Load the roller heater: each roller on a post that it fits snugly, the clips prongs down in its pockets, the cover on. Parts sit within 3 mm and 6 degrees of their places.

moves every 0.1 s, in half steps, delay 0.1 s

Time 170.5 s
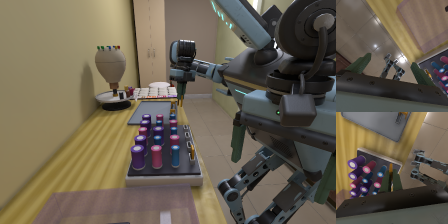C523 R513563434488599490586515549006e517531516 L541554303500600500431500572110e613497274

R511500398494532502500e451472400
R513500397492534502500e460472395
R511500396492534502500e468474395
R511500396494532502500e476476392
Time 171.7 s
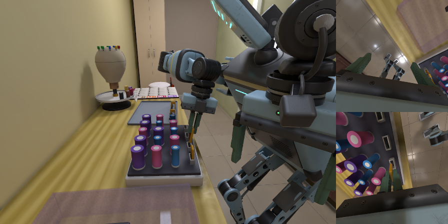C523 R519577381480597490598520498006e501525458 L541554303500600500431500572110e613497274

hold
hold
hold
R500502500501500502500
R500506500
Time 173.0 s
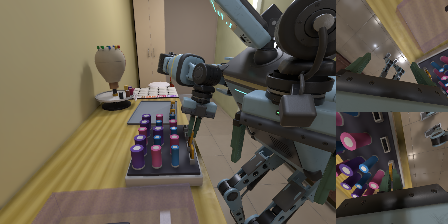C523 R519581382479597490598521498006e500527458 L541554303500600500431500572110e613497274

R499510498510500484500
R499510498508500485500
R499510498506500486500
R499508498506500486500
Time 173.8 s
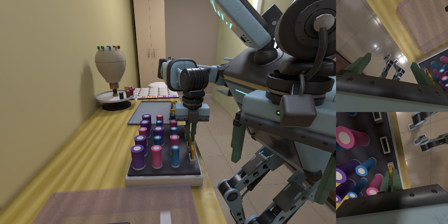C523 R517584381497600499600503499006e499532456 L541554303500600500431500572110e613497274

hold
hold
R500500500
hold
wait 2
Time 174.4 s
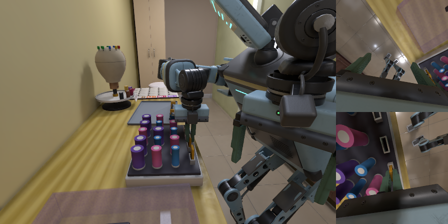C523 R517585381498600500600502499006e499532456 L541554303500600500431500572110e613497274

hold
R500500500500500500511
hold
hold
hold
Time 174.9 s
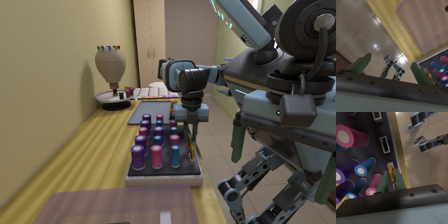C523 R517585381498600500600502499017e499533456 L541554303500600500431500572110e613497274

R500490500
R500472500
R499446498
R499418498
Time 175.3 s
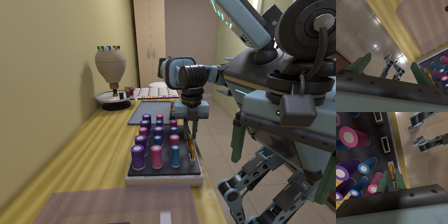C523 R517580381499600500600501499017e500531456 L541554303500600500431500572110e613497274

R497416518500498500503
R495442556500494500500
R492472587502488499500
R492494599502480499500
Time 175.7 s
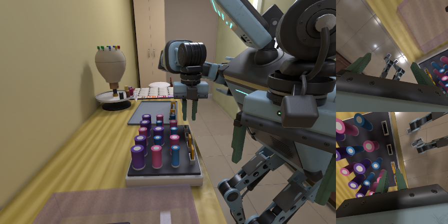C523 R516565389498600500600502503020e501524461 L541554302500600500431500572110e613497274

R492508601500472500500e505518601
R492512601500466500500e513518601
R492510601502464499500e518524603
R492508601501464497500e527526603
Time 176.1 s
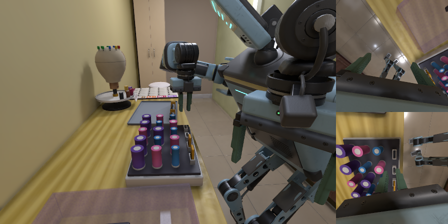C523 R515567412498600500597502525020e502527483 L541554303500600500431500572110e613497274

R492510599501466497500e535526602
R492510599502466499500e543522595
R490510602502464499500
R490508600500464500500
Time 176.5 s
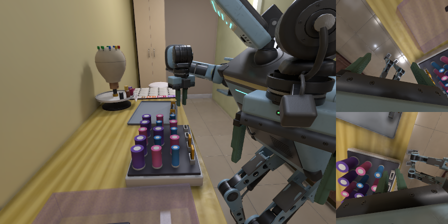C523 R513569434499600500587501550020e510533506 L541554303500600500431500572110e613497274

R492510599500466500500
R492508599502466499500
R492510599502464499500
R492510599502464499500
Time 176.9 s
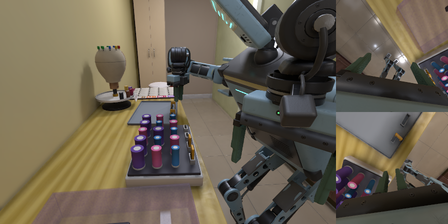C523 R511571457499600500570501571020e525538526 L541554303500600500431500572110e613497274

R492508599502464499500
R492508599500464500500
R492510599501466502500
R492510599503464501500
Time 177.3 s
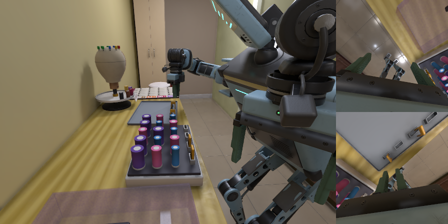C523 R509573479499600500549501587020e546541540 L541554303500600500431500572110e613497274

R490510600502464499500
R490512600500466500500e572506521
R492522595500468500500e566510515
R494540586500476500500
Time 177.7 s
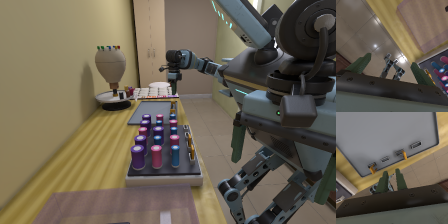C523 R507576501499600500524500597020e564542546 L541554303500600500431500572110e613497274

R495554563503486501500
R498554532503492501500
R499540511
R498520501
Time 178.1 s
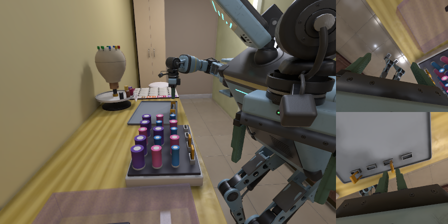C523 R507587513499600500514500599020e574542548 L541554303500600500431500572110e613497274

R499508498
hold
R500500500
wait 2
R500520500
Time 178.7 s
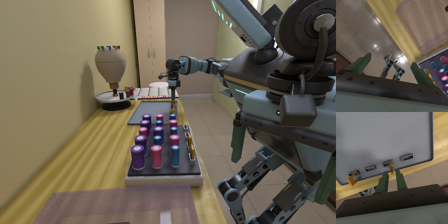C523 R507588513499600501514499599020e575542548 L541554303500600500431500572110e613497274

R500540500
R501538502
R501526502
R500512500
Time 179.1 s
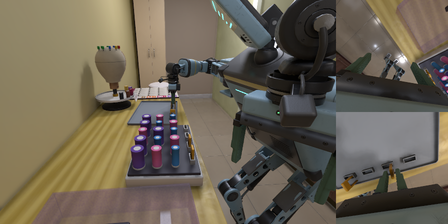C523 R507595513499600501514499599020e575542548 L541554303500600500431500572110e613497274

hold
hold
R500500500500500500479
hold
hold
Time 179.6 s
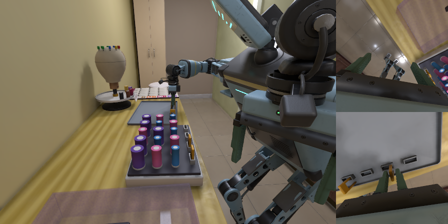C523 R507596513499600501514499599020e575542548 L541554303500600500431500572110e613497274

hold
R500496500
R500476500
R499450498500502500500
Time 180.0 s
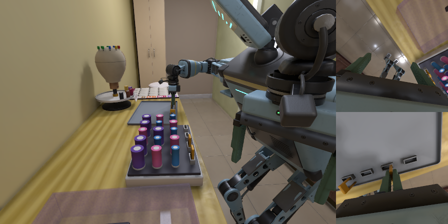C523 R507596513499600501514499599006e575542548 L541554303500600500431500572110e613497274

R498424494500506500500e487508500
R501406489498510501500
R502402479496520501500
R504410461496528499500
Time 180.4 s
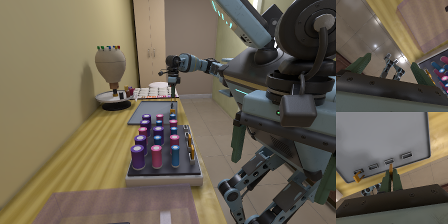C523 R507580512498600500519500598006e573542548 L541554303500600500431500572110e613497274

R507430437494532500500
R507454418494534502500
R510478407494534502500
R512494400494534502500
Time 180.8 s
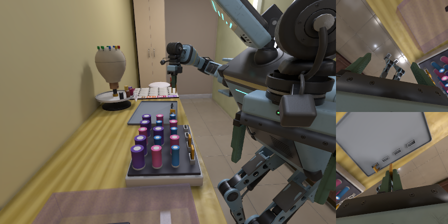C523 R508564499497600497541504591006e563541546 L541554303500600500431500572110e613497274

R511500396492536502500
R511502398492536502500
R511502398492536501500
R511500398494536502500e418488455
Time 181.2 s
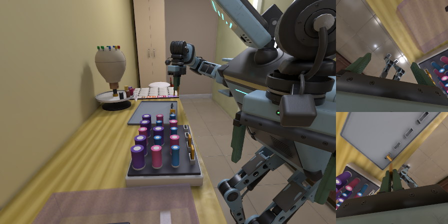C523 R510564476493600494564509577006e548540541 L541554303500600500431500572110e613497274

R509500398494534502500e418480446
R510500398492534502500
R512500400492536502500
R512500400492536502500
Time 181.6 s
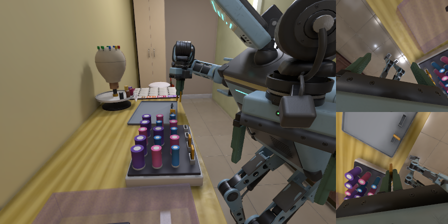C523 R513564453490599491581513557006e529537529 L541554303500600500431500572110e613497274

R510500398494536502500
R510500398494536502500e432472404
R512500400492534502500e445468400
R512500400492534502500e453470398
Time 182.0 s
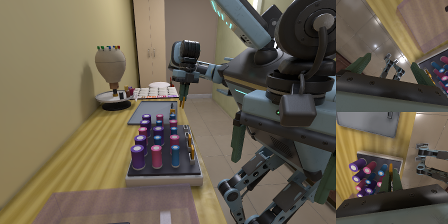C523 R515564431485598490593517532006e512531509 L541554303500600500431500572110e613497274

R510502398492534502500
R508510401494534502500
R509534415494526502500
R509558436496516501500
